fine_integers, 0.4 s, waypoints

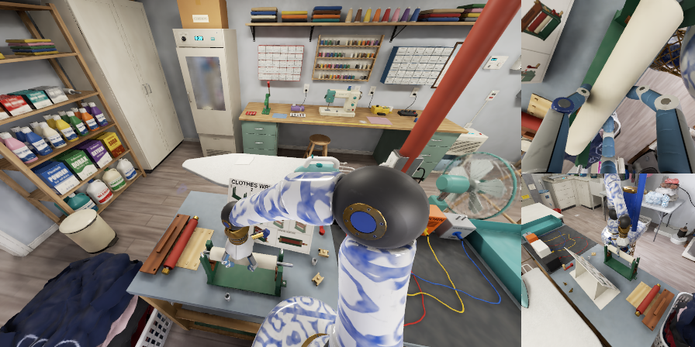R 296 267 1002, 0 0 -100, -100 1 0, 56, tips 0 -36 155, 31 19 147, -31 19 147. Base. Camera 25 163 1625, 77 11 -63, 14 -99 0
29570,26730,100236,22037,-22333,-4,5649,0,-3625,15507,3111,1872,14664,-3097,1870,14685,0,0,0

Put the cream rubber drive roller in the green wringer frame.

29636,26722,94250,22071,-22371,36,4178,0,-2183,15273,2543,1082,14454,-2604,1076,14484,0,3,0
